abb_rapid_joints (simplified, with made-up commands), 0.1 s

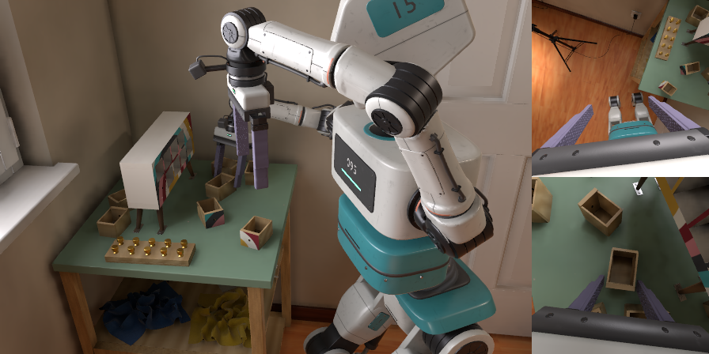R joints -35 60 52 97 83 -94 -53, 319 -567 793, 26 21 -94, 62 -78 0, 74. L joints 152 9 -115 75 -29 99 -123, 371 28 1162, 0 0 -100, 0 -100 0, 128. Torso joints 265. Base. Camera 568 879 1630, -22 -84 -49, -96 27 -4
T_ROB_R: MoveAbsJ [-34.8,59.7,52.4,97.3,82.7,-94.0,-53.1], v10, fine, tool0;
T_ROB_R: g_MoveTo 74.0;
T_ROB_L: MoveAbsJ [151.8,8.6,-114.5,74.8,-29.3,98.8,-122.8], v10, fine, tool0;
T_ROB_L: g_MoveTo 128.0;
Set_torso [264.6];
Set_base [0.0,0.0,0.0];

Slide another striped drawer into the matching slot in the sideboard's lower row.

T_ROB_R: MoveAbsJ [-34.8,59.7,52.5,97.4,82.7,-94.1,-53.0], v10, fine, tool0;
T_ROB_R: g_MoveTo 34.0;
